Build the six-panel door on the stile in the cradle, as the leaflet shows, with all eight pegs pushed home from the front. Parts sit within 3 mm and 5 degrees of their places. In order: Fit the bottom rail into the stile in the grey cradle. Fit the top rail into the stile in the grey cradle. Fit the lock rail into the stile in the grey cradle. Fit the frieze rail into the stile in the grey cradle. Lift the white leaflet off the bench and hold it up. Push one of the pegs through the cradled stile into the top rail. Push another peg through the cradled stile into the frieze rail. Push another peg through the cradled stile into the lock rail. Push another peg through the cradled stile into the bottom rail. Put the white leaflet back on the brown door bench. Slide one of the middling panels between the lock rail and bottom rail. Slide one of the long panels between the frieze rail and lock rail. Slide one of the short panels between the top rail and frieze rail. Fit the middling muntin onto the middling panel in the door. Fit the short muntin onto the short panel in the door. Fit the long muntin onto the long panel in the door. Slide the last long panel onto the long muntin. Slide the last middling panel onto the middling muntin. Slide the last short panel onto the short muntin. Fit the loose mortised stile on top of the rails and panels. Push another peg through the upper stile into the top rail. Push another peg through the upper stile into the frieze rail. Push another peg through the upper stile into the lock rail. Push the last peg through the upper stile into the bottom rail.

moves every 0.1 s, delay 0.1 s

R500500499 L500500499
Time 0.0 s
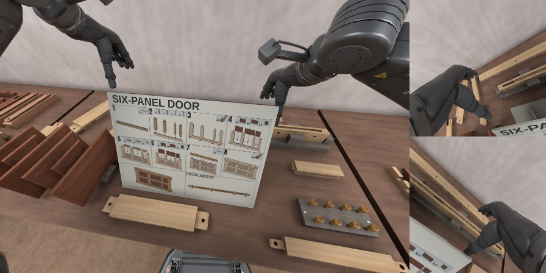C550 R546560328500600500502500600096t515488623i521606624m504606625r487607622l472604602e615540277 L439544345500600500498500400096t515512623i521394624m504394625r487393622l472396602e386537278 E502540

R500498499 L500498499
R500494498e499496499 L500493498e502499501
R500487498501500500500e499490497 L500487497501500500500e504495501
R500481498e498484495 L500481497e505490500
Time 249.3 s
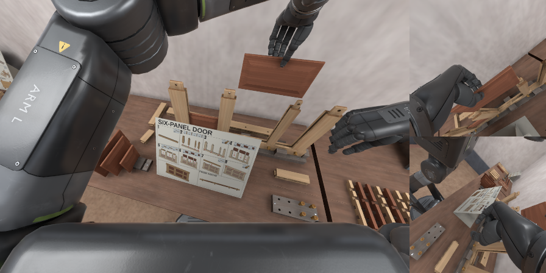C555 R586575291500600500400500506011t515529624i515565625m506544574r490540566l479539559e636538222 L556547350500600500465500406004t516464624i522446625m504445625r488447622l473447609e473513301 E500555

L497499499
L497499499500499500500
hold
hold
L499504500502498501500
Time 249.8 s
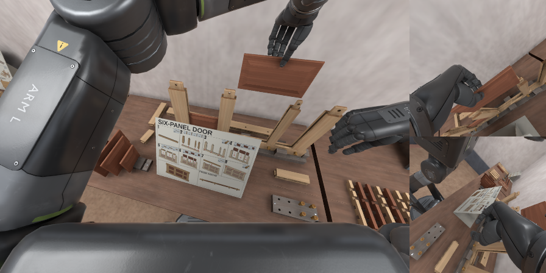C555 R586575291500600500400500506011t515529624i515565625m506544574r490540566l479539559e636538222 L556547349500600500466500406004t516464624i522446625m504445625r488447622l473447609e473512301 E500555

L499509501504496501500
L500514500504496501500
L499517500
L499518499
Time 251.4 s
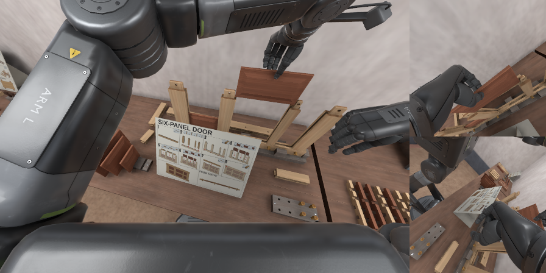C555 R586575291500600500400500506011t515529624i515565625m506544574r490540566l479539559e636538222 L556557350498600504470503405004t515465624i520446625m504445624r488447622l473447609e472516303 E500555

L497505500
L498506500
L498505499
hold
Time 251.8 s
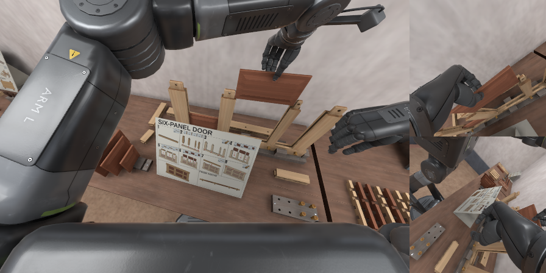C555 R586575291500600500400500506011t515529624i515565625m506544574r490540566l479539559e636538222 L555559350500600503470503405004t515465624i520446625m504446623r488448621l473447609e471517304 E500555

L498501500500500501500m500501500
L500502500501500502500
L501503499
L501503499501500502500
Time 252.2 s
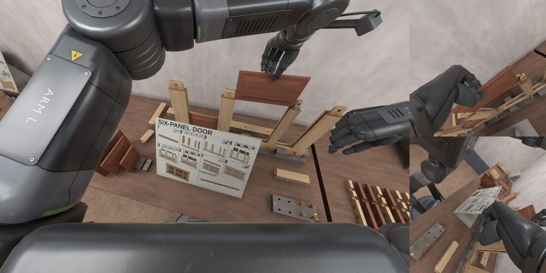C555 R586575291500600500400500506011t515529624i515565625m506544574r490540566l479539559e636538222 L555560350498600503470503405004t515465624i520446625m504445624r488448621l473447609e471517304 E500555

L500505499500500501500e503506502
L499506499e501509504
hold
L499501500
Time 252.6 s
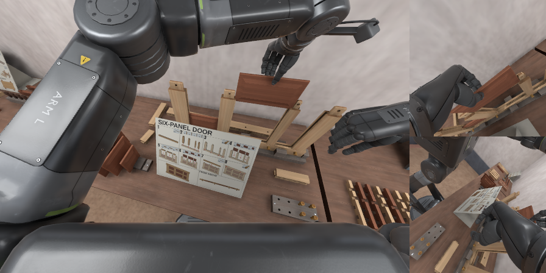C555 R586575291499600500400499506011t515529624i515565625m506544574r490540566l479539559e636538222 L556562350497600504470503405004t515465624i520446625m504445624r488448621l473447609e472519305 E500555

hold
L499500499
hold
hold
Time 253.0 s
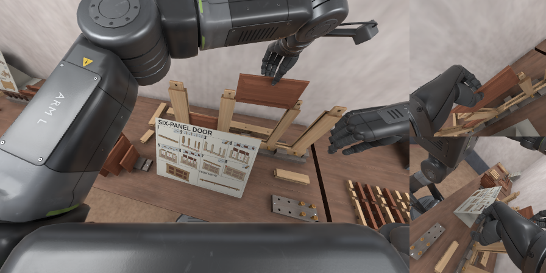C555 R586575291500600500400500506011t515529624i515565625m506544574r490540566l479539559e636538222 L556562350497600504470503405004t515465624i520446625m504445624r488448621l473447609e472520305 E500555

hold
L499517500500500501500
L500535500500501502500
L500547500e501531510
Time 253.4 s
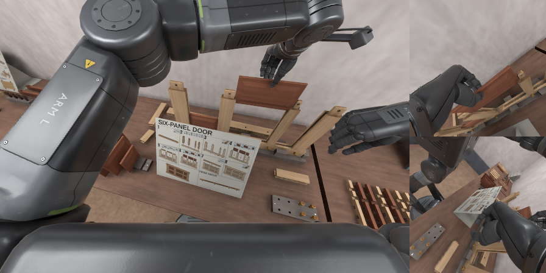C555 R586575291500600500400500506011t515529624i515565625m506544574r490540566l479539559e636538222 L556567350496600504470502405004t515465624i520446625m504445624r488448621l473447609e472521306 E500555

L499545500e499537511
L498545500e498537509
L499544500e499535506
L499544499e500538505
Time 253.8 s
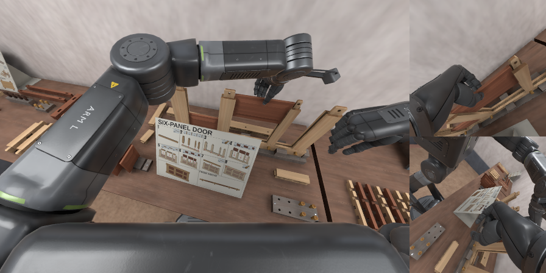C555 R586575291500600500400500506011t515529624i515565625m506544574r490540566l479539559e636538222 L556585350495600504469502405004t515465624i520446625m504445624r488448621l473447609e472534309 E500555

Re500499500 L499544499e501539503
L499544500e502538501
Re500501500 L499544500e500538498
L499544499e500539496
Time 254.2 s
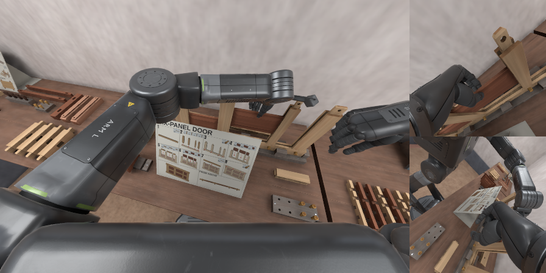C555 R586574291500600500400500506011t515529624i515565625m506544574r490540566l479539559e636538222 L556603350495600504469502405004t515465624i520446625m504445624r488448621l473447609e472549311 E500555

L499541499e502536494
L499532500e503526495
L499519499e500518496
L499510499e501509498
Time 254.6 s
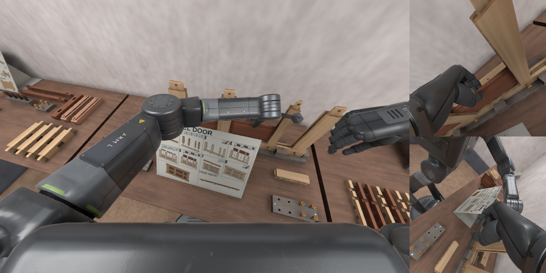C555 R586575291500600500400500506011t515529624i515565625m506544574r490540566l479539559e636538222 L556619350495600504469502405004t515465624i520446625m504445624r488448621l473447609e472564309 E500555

L499507499
hold
hold
hold
hold
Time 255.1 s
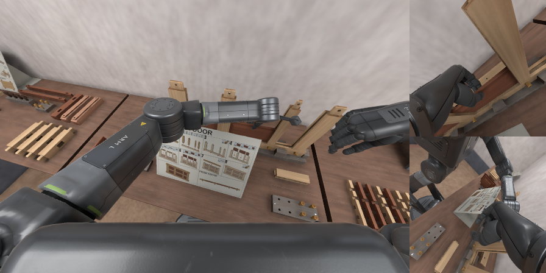C555 R586575291500600500400500506011t515529624i515565625m506544574r490540566l479539559e636538222 L556621350495600504469502405005t515465624i520446625m504446624r488447621l473447609e473567308 E500555

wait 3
L499501500t500491498i500507498r500501499
Lt500499500i500501500m500501500r500501500
Lt500501500i500499500m500499500r500499500l500499500
Lt500501500i500498500m500498500r500498500l500498500
Lt500502500i500498500m500497500r500497500l500497500
Lt500502499i500497499m500496500r500497500l500496500
Lt500508500i500490500m500491501r500491500l500492500
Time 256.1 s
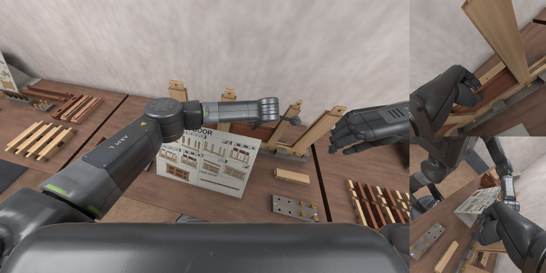C555 R586575291500600500400500506011t515529624i515565625m506544574r490540566l479539559e636538222 L556621350495600504469502405010t515468625i520443625m504443624r488445621l473445609e473567308 E500555

Lt500506500m500491501r500491500l500487500
Li501493500r500490500l499490500
Li501497500l500493500
Lm500499500
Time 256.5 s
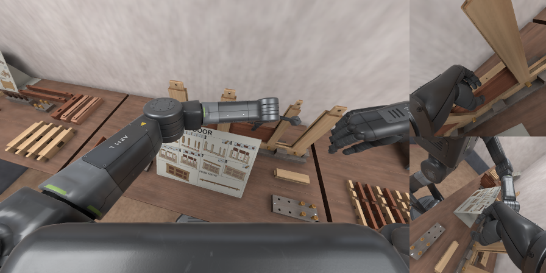C555 R586575291500600500400500506011t515529624i515565625m506544574r490540566l479539559e636538222 L556621350495600504469502405025t515474624i521434625m504434625r488434621l472432609e473567308 E500555

hold
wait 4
L499487500
L498473500500501500500t500502500i500498500m500497500r500498500l500498500
L497459498500503498500
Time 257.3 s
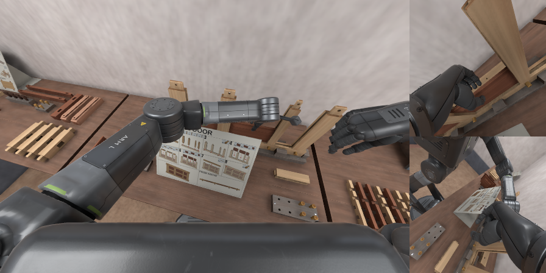C555 R586575291500600500400500506011t515529624i515565625m506544574r490540566l479539559e636538222 L556621350495600504469502405026t515474624i521433625m504433625r488432621l473430609e473566309 E500555

L494454495499506496500
L487451489500511494500e467474513
L480454481500515492500e454473514
L471458475500517492500e447482512
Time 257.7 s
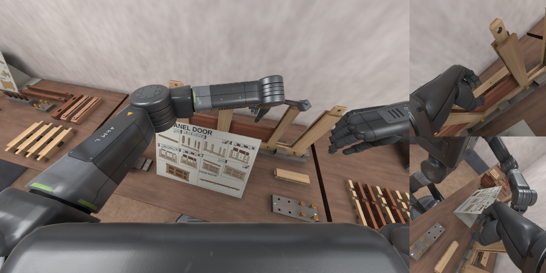C555 R586575291499600500400499506011t515529624i515565625m506544574r490540566l479539559e636538222 L554602348500600504461504408030t515476624i521431625m504430625r488430621l473428609e465558312 E500555

L465464473500518492500
L461467474501518493500
L458470475501518494500
L454474476501517495500
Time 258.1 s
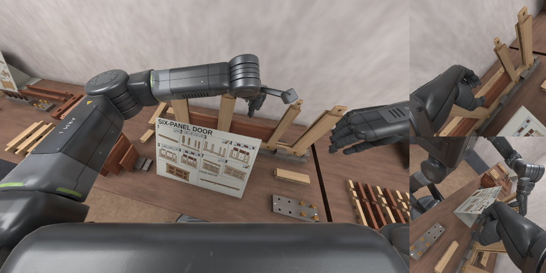C555 R586574291499600500400499506011t515529624i515565625m506544574r490540566l479539559e636538222 L542585338512599504440511420030t515476624i521431625m504430625r488430621l473428609e442553316 E500555

L451477477501517496500
L449480479502516497500
L448482481502516498500e443498481
L446485482502516499500e443496476
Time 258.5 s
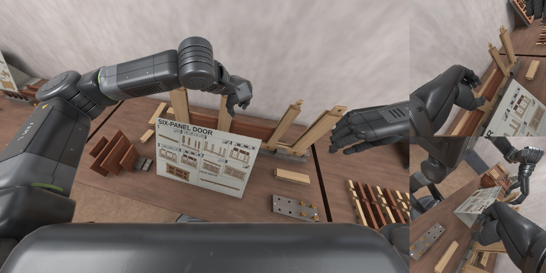C555 R587574291499600500400499506011t515529624i515565625m506544574r490540566l479539559e636538222 L524575328519598504424517437030t515476624i521431625m504430625r488430621l473428609e419552312 E500555

L446486484502515499500
L445489486502514500500
L444491488502514501500
L443494489502514502500
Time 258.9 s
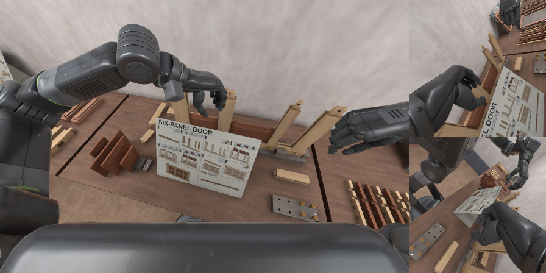C555 R587575291499600500400499506011t515529624i515565625m506544574r490540566l479539559e636538222 L502569321521598504413520455030t515476624i521431625m504430625r488430621l473428609e397552300 E500555

L443496490502513503500
L443499491501513503500
L443501493501513503500
L442504495501512504500
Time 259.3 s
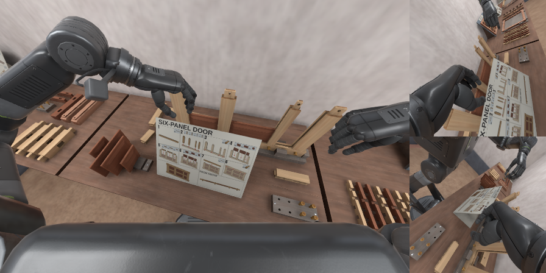C555 R587575291499600500400499506011t515529624i515565625m506544574r490540566l479539559e636538222 L480566316518598503406519472030t515476624i521431625m504430625r488430621l473428609e380554285 E500555

L442506496501512505500
L443510497501512505500
L443513498501512506500e484497467
L445517499500511506500e487495470
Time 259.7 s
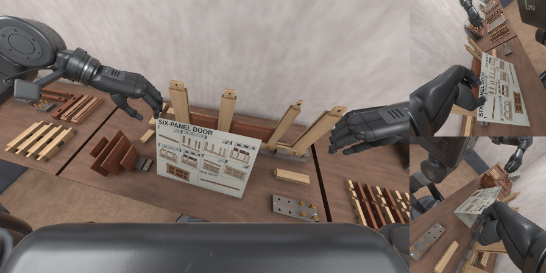C555 R587575291500600500400500506011t515529624i515565625m506544574r490540566l479539559e636538222 L456568314513599503402514489030t515476624i521431625m504430625r488430621l473428609e371555269 E500555

L446520500500510506500
L447525501500510507500
L451528501500510507500
L454534502500509507500
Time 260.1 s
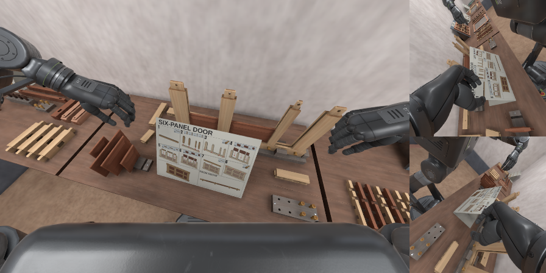C555 R587575291500600500400500506011t515529624i515565625m506544574r490540566l479539559e636538222 L437575313507600503400507502030t515476624i521431625m504430625r488430621l473428609e366554257 E500555

L459539502500508507500
L466544502500508507500
L472548502499507507500
L480553503499506506500
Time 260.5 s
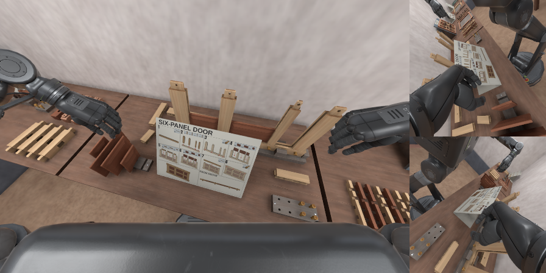C555 R587575291500600500400500506011t515529624i515565625m506544574r490540566l479539559e636538222 L417591314497600503401496517030t515476624i521431625m504430625r488430621l473428609e365554251 E500555

L487555502500505505500
L494554501
L498546500
L500529500500501501500
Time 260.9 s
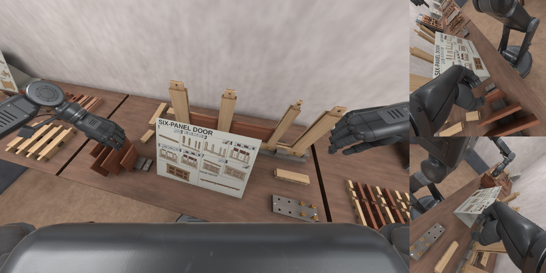C555 R587575291500600500400500506011t515529624i515565625m506544574r490540566l479539559e636538222 L410612314490600502403490523030t515476624i521431625m504430625r488430621l473428609e365558252 E500555

L500511501
hold
hold
hold
L500501500
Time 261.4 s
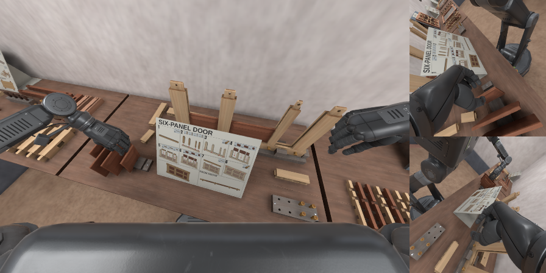C555 R587575291500600500400500506011t515529624i515565625m506544574r490540566l479539559e636538222 L410620314490599502404489524030t515476624i521431625m504430625r488430621l473428609e365560252 E500555

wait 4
L501501501
L502501501
hold
hold
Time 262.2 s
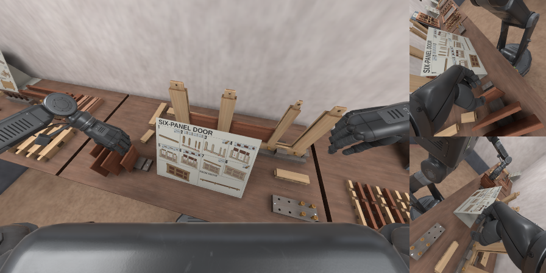C555 R587575291500600500400500506011t515529624i515565625m506544574r490540566l479539559e636538222 L411620314490599502404489524030t515476624i521431625m504430625r488430621l473428609e365561253 E500555

hold
L500512500500499500500
L500523500
L500533500e502506504
L500535501
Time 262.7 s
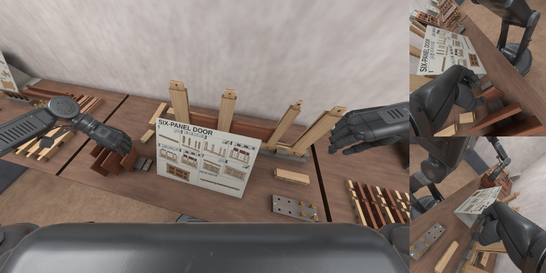C555 R587575291500600500400500506011t515529624i515565625m506544574r490540566l479539559e636538222 L411623314490599502403489524030t515476624i521431625m504430625r488430621l473428609e366562253 E500555

L500531501
L500523500
L500514500
L500507500
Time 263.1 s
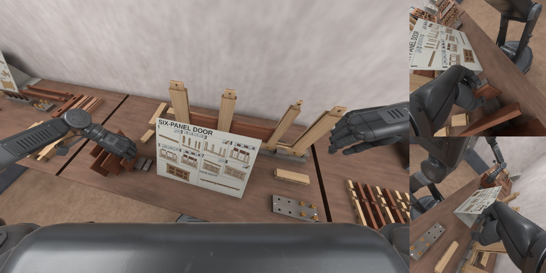C555 R587575291500600500400500506011t515529624i515565625m506544574r490540566l479539559e636538222 L411636314490599502403489523030t515476624i521431625m504430625r488430621l473428609e367565255 E500555

hold
hold
Lt500497500i500502500m500502500r500503500l499502500
Lt500495500i500504500m500504500r500505500l499505500
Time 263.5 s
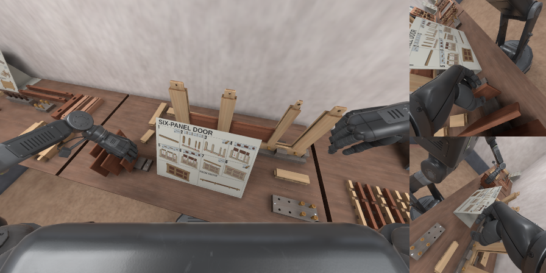C555 R587575291500600500400500506011t515529624i515565625m506544574r490540566l479539559e636538222 L411638314490599502403489523030t515476624i521431625m504430625r488430621l473428609e367565255 E500555

Lt500495500i500504500m500504500r500505500l500505500
Lt500495500i500504500m500504500r500505500l500505500
Lt500496500i500504500m500504500r500505500l500505500
Lt500496500i500504500m500504500r500505500l500505500
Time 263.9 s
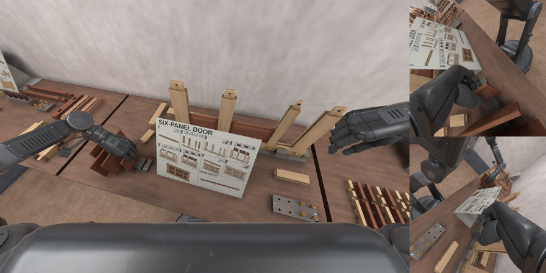C555 R587575291500600500400500506011t515529624i515565625m506544574r490540566l479539559e636538222 L411638314490599502403489523019t515470624i521436625m504435625r488437622l472435609e367565255 E500555

Lt500496500i500505500m500504500r500505500l500505500
Lt500496500i500505500m500504500r500505500l500505500
Lt500498500i500505500m500504500r500505500l500505500
Lt500501500i500505500m500504500r500505500l500505500
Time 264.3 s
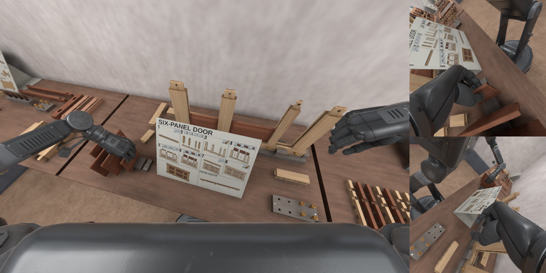C555 R587575291500600500400500506011t515529624i515565625m506544574r490540566l479539559e636538222 L411637314490599502403489523010t515466625i521441625m504441625r488443622l472441609e367565255 E500555

Li500500499m500505500r500500499l500505500
Lm500505500r500498500
Li500498500m500505500r500498500
Lt501490498i500504500m501501499r500501500
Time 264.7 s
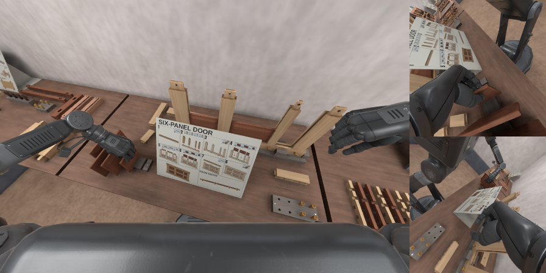C555 R587575291500600500400500506011t515529624i515565625m506544574r490540566l479539559e636538222 L411637314490599502403489523010t515468625i521443625m504445625r487444621l472446609e367565255 E500555

Lt502482494i499509498m501501498
Lt502477492i499511496m501504497r500503499
Lm500506497l501502499
Li500510496m500507497
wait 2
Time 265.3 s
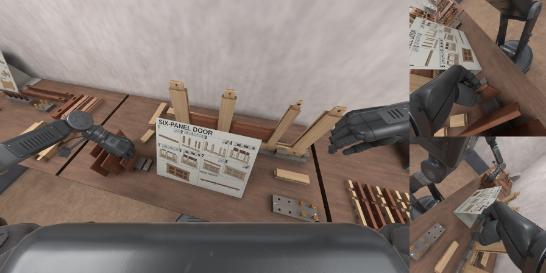C555 R587575291500600500400500506011t515529624i515565625m506544574r490540566l479539559e636538222 L411637314490599502403489524006t515465624i521445625m504445625r487445621l473447609e367565255 E500555

L500497500l500501500
L500492500
L500488500
L500486500
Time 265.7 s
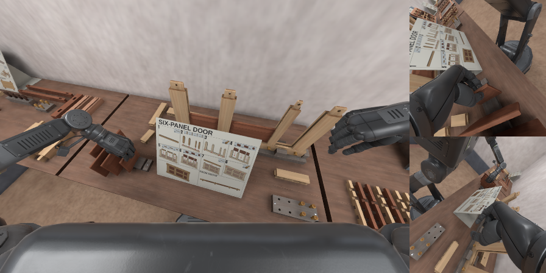C555 R587575291500600500400500506011t515529624i515565625m506544574r490540566l479539559e636538222 L411635314490599502403489524004t515464624i521445625m504445625r487445621l473448609e367565254 E500555

L500484500
L500482501
L500479501
L500477500
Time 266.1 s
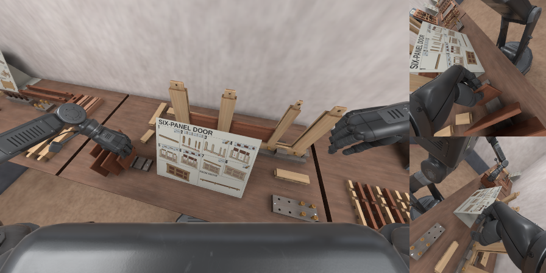C555 R587575291500600500400500506011t515529624i515565625m506544574r490540566l479539559e636538222 L411629314490599502403489523004t515464624i521445625m504445625r487445621l473448609e366563253 E500555

L500474500
L500470500
L500465500
L500460501
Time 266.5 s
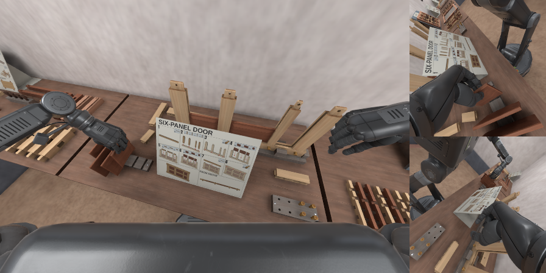C555 R587575291500600500400500506011t515529624i515565625m506544574r490540566l479539559e636538222 L411617314490599503403489523004t515464624i521445625m504445625r487445621l473448609e365560252 E500555

L500455501500498499500t501482493r501503499
L502452502500496499500
L510452507501490499500
L519453514502484498500
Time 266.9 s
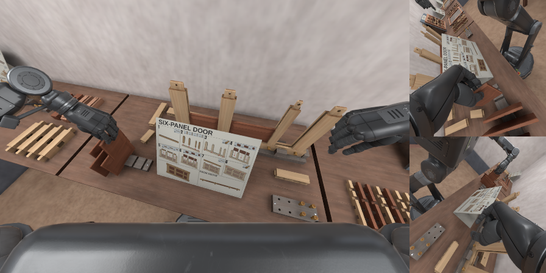C555 R587575291500600500400500506011t515529624i515565625m506544574r490540566l479539559e636538222 L411600315490600502403490521004t515464624i521445625m504445625r488446621l473448609e365556252 E500555

L526458519502481498500e504494517
L531462522501480498500
L535465524501480498500
L537468524502480497500
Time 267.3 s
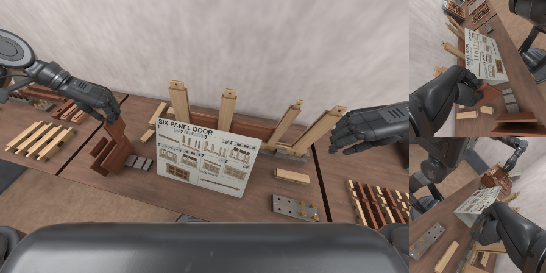C555 R587574291500600500400500506011t515529624i515565625m506544574r490540566l479539559e636538222 L421582322492600503400492496004t515464624i521445625m504445625r488446621l473448609e366554258 E500555

L539470524502480497500
L540470524502480497500
L542471524501480498500
L543472523501480498500
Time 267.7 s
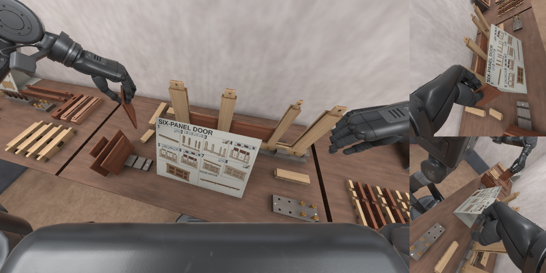C555 R587574291500600500400500506011t515529624i515565625m506544574r490540566l479539559e636538222 L438567333495600503406496465004t515464624i521445625m504445625r488446621l473448609e372553272 E500555

L544474522501480497500
L546474522502480497500
L546476521501480498500e531479534
L547476521501480498500e535475533
